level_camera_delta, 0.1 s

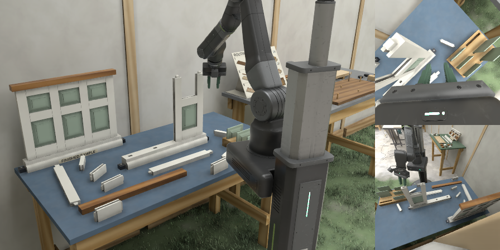R 127 489 1771, 0 94 35, 100 0 0, 32. Base. Camera 821, 0 37 93, 100 0 0

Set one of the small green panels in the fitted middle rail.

R547539515493532501500 B500500500
